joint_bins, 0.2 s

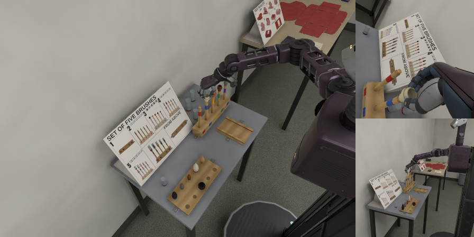R joints 69 59 -83 93 79 -39 -7, 550 -225 234, 8 -3 -100, 76 65 5, 19, tips 12 22 104, 20 53 105, 5 54 105, -9 36 47, -18 35 43. Torso joints 775. Base. Camera 182 496 1058, 39 -50 -77, -84 -54 -7

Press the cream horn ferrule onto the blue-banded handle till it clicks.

126 128 128 128 127 130 128 13 128 128 128 128 128 128 128 128 128 128 128 128 128 128 128 128 128 128 128
